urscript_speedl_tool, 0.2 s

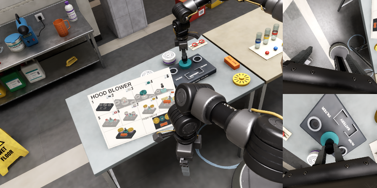R 68 972 1206, 0 100 0, -5 0 -100, 24. L 8 781 436, 0 100 0, 22 0 97, 110. Base. Camera 1100, -14 71 69, 98 19 0

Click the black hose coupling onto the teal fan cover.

speedl(in_tool([-0.002, -0.004, 0.015, 0.00, 0.00, 0.00]), a=5) # right
rq_move(255) # right
speedl(in_tool([0.000, 0.000, 0.000, 0.00, 0.00, 0.00]), a=5) # left
rq_move(0) # left
set_base([0.000, 0.000, 0.00])
